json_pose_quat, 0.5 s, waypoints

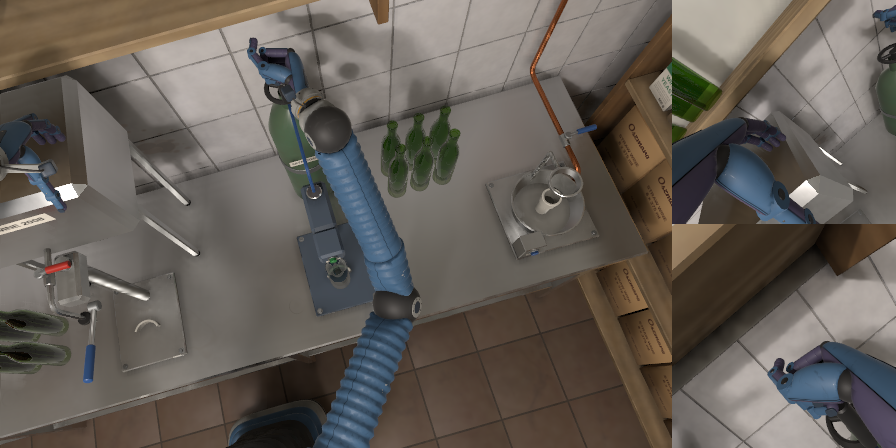R 902 -388 658, 55 83 -9, 84 -55 0, 0, tips 41 75 117, 17 35 67, 5 31 67, -8 29 62. L 731 -36 729, 0 0 -100, -100 0 0, 116, tips 15 27 139, 23 -111 142, 6 -111 142, -11 -111 137. Camera 246 -470 1459, 33 -1 -95, -26 -96 -8
{"right": {"position": [0.902, -0.388, 0.658], "rotation": [0.320, -0.649, -0.350, -0.595], "gripper": 0.000, "thumb": [0.041, 0.075, 0.117], "index": [0.017, 0.035, 0.067], "middle": [0.005, 0.031, 0.067], "ring": [-0.008, 0.029, 0.062]}, "left": {"position": [0.731, -0.036, 0.729], "rotation": [0.000, 0.707, -0.707, -0.001], "gripper": 0.116, "thumb": [0.015, 0.027, 0.139], "index": [0.023, -0.111, 0.142], "middle": [0.006, -0.111, 0.142], "ring": [-0.011, -0.111, 0.137]}}

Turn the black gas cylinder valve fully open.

{"right": {"position": [0.905, -0.380, 0.597], "thumb": [0.038, 0.075, 0.116], "index": [0.016, 0.035, 0.067], "middle": [0.006, 0.030, 0.068], "ring": [-0.008, 0.028, 0.061]}, "left": {"position": [0.730, -0.037, 0.730]}}
